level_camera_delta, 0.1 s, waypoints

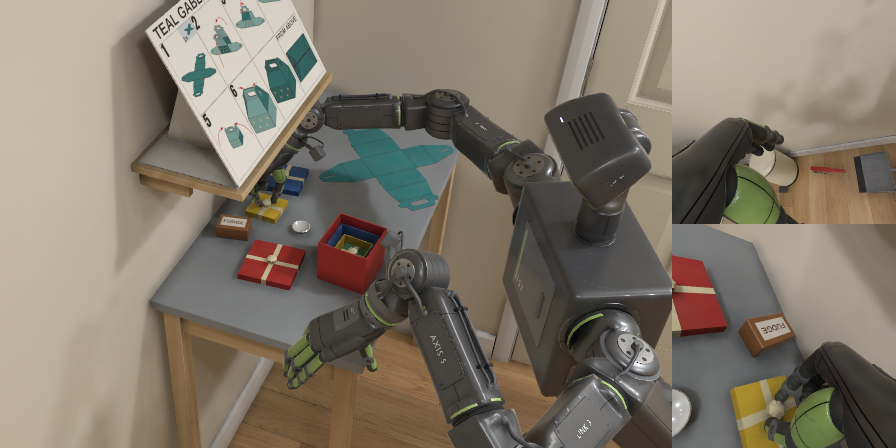R -102 1206 1488, -1 100 1, -92 0 -39, 9, tips 15 27 124, 16 58 126, 6 44 69, -9 40 62, -20 39 56. L 40 972 818, 0 100 0, 100 0 10, 96, tips 15 12 123, 21 -106 124, 4 -106 125, -13 -107 122, -28 -104 102. Base. Camera 2086, 3 65 76, 100 -5 0

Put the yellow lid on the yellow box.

R505473496491500519491t501508498i501493498m500500496r499501496l500501497 L500500500500500500500 B500500500
